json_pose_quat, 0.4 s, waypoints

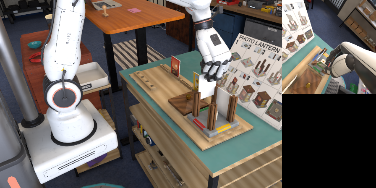R 595 -149 223, 2 26 -96, -1 -96 -26, 0, tips 21 49 177, 30 67 170, 5 65 168, -14 61 79, -31 60 72. Base. Camera -48 -730 688, 41 74 -54, 85 -53 -7
{"arm": {"position": [0.595, -0.149, 0.223], "rotation": [0.132, -0.991, 0.005, -0.010], "gripper": 0.000, "thumb": [0.021, 0.049, 0.177], "index": [0.030, 0.067, 0.170], "middle": [0.005, 0.065, 0.168], "ring": [-0.014, 0.061, 0.079], "little": [-0.031, 0.060, 0.072]}, "base": [0.000, 0.000, 0.000]}

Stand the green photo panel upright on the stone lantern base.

{"arm": {"position": [0.595, -0.149, 0.163], "thumb": [0.022, 0.067, 0.172], "index": [0.029, 0.057, 0.165], "middle": [0.007, 0.058, 0.164], "ring": [-0.015, 0.060, 0.080], "little": [-0.030, 0.059, 0.073]}}
